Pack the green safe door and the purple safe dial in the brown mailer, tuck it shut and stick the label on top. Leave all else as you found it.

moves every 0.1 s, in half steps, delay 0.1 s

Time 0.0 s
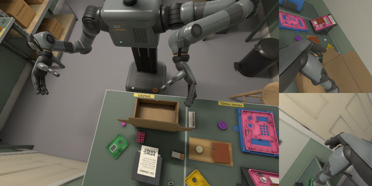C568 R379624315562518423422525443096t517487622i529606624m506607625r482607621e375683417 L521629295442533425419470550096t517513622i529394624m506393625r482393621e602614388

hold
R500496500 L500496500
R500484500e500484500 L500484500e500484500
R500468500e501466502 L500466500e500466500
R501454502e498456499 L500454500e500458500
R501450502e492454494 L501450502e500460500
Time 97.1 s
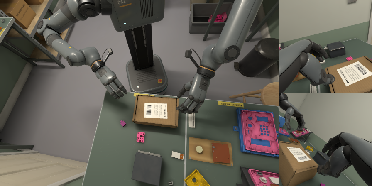C568 R462640308544576452539436434040t517519624i526575625m506575625r485575621e359624397 L533638292451585479503525597051t517487624i527420625m506420625r484420621e581550388

L569484497505480497500e485470520
L549490498505486497500e494484516
L526494497503492497500e496492509
L506496498e496496501
hold
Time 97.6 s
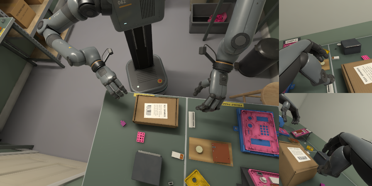C568 R462640308544576452539436434040t517519624i526575625m506575625r485575621e359624397 L544635291455586477492522597051t517487624i527420625m506420625r484420621e579545392

hold
hold
L500500500
hold
hold
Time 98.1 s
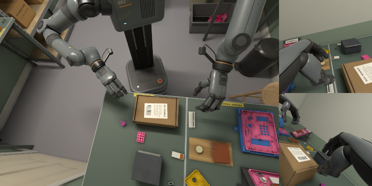C568 R462640307544576452539436434040t517519624i526575625m506575625r485575621e359624397 L544635291456587477492522597051t517487624i527420625m506420625r484420621e579545392

hold
hold
hold
hold
hold
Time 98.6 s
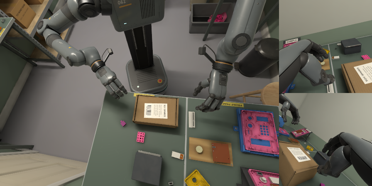C568 R462640307544576452539436434040t517519624i526575625m506575625r485575621e359624397 L544635291456587477492522597051t517487624i527420625m506420625r484420621e579545392

done
